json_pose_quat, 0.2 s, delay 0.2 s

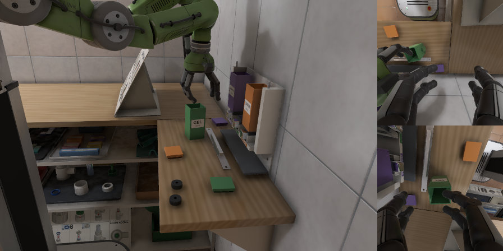R 479 136 148, -3 10 -99, -98 -21 1, 69, tips 18 -72 146, 18 13 147, -18 13 146, -18 -66 147. L 481 250 247, 11 0 -99, 1 100 0, 72, tips 18 75 146, 18 -13 147, -18 -13 147, -18 70 147. Base. Camera 344 -684 404, 12 91 -40, 99 -12 2
{"right": {"position": [0.479, 0.136, 0.148], "rotation": [0.030, -0.777, 0.627, 0.042], "gripper": 0.069, "thumb": [0.018, -0.072, 0.146], "index": [0.018, 0.013, 0.147], "middle": [-0.018, 0.013, 0.146], "ring": [-0.018, -0.066, 0.147]}, "left": {"position": [0.481, 0.250, 0.247], "rotation": [0.054, 0.007, 0.999, 0.001], "gripper": 0.072, "thumb": [0.018, 0.075, 0.146], "index": [0.018, -0.013, 0.147], "middle": [-0.018, -0.013, 0.147], "ring": [-0.018, 0.070, 0.147]}, "base": [0.000, 0.000, 0.000]}

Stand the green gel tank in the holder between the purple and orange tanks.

{"right": {"position": [0.479, 0.137, 0.146], "rotation": [0.032, -0.781, 0.622, 0.042], "gripper": 0.068, "middle": [-0.018, 0.012, 0.146]}, "left": {"gripper": 0.071, "thumb": [0.019, 0.075, 0.146], "index": [0.018, -0.013, 0.146], "ring": [-0.018, 0.070, 0.146]}}
